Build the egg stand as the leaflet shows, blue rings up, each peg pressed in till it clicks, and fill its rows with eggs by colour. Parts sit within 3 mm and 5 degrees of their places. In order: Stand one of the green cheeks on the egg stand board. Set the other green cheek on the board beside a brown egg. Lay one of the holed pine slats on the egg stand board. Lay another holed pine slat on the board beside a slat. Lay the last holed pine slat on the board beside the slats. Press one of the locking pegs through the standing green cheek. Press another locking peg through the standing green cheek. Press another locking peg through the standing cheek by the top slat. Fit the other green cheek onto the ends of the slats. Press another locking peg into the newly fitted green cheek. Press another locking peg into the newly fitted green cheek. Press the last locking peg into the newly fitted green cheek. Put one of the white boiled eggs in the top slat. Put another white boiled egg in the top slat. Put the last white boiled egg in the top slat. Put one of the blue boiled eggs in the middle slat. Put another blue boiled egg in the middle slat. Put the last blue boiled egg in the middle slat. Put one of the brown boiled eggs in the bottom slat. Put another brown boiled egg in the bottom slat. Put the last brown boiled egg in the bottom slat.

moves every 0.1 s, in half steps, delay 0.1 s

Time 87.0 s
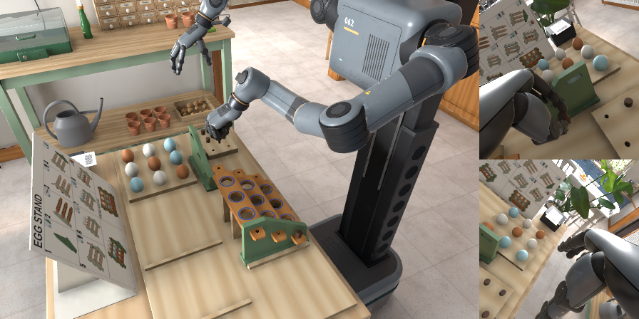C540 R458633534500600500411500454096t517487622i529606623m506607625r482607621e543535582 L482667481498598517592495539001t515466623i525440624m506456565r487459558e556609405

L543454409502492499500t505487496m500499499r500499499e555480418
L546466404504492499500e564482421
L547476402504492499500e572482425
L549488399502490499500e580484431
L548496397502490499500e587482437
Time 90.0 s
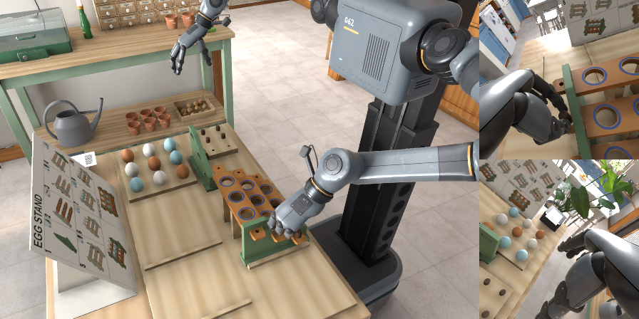C540 R458633534500600500411500454096t517487622i529606623m506607625r482607621e543535582 L523672392489596526577491563002t519466623i525440624m506455563r486457556e627590366

hold
hold
L501502502
L501506502
L500508500
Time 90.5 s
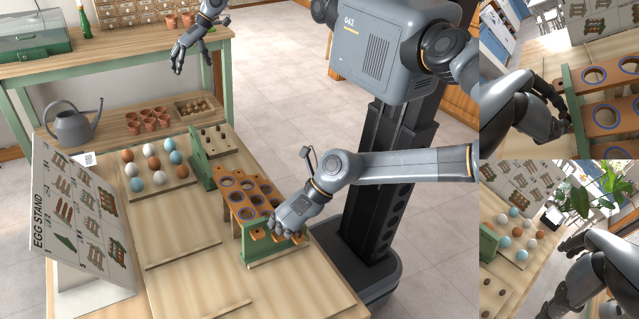C540 R458633534500600500411500454096t517487622i529606623m506607625r482607621e543535582 L523673392489596526577491563002t518466623i525440624m506455563r486457556e627590366

L500508500
hold
hold
hold
L499502503495500497500t502479492i498521490
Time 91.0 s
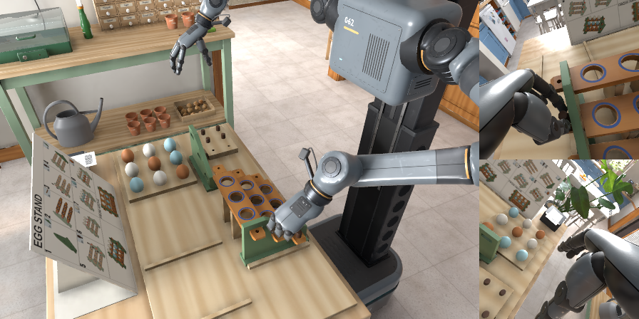C540 R458633534500600500411500454096t517487622i529606623m506607625r482607621e543535582 L523674392489596526577491563002t518466623i525440624m506455563r486457556e627591366

L497506505488500496500t503474489i498526487
L497508505488500496500t504473489i498526487
L499512503490500495500
L499516503t507474489e487504498
L500518500t509474489e489504499
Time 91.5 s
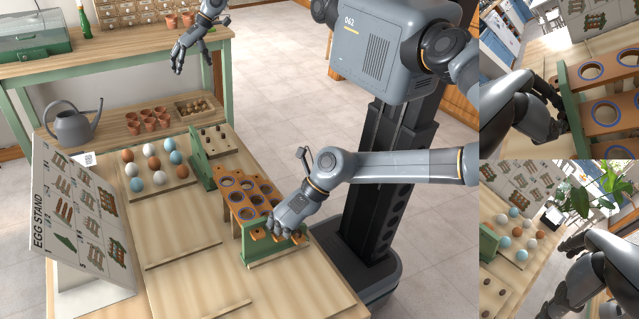C540 R459633534500600500411500454096t517487622i529606623m506607625r482607621e543535582 L523675393492598519577494564000t514465622i525442624m506455563r486457556e624594366

L501520497e496510501
L501524497
L501524497
L501524497
L501520497
